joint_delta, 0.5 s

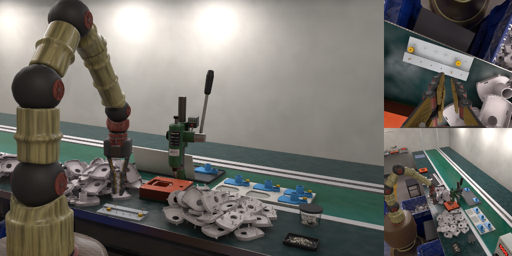R joints -11 3 30 106 -1 41 168, 493 93 77, -1 -1 -100, -41 91 -1, 13. Torso joints 69. Base. Camera -725 -763 596, 89 42 -20, 43 -90 3

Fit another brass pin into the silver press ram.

R491503504503506496523500 B500500500
